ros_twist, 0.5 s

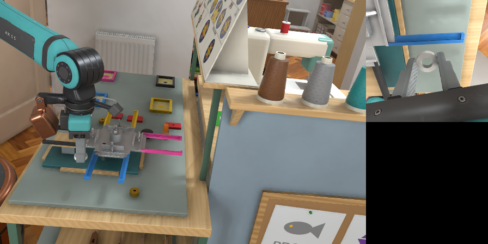R 597 -533 106, 0 0 -100, 0 -100 0, 31. Camera 641 -1324 620, 22 86 -46, 97 -19 11

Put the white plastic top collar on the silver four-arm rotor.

twist: {linear: {x: 0.130, y: 0.174, z: 0.050}, angular: {x: 0.00, y: 0.00, z: 0.00}}
gripper: {position: 0.000}
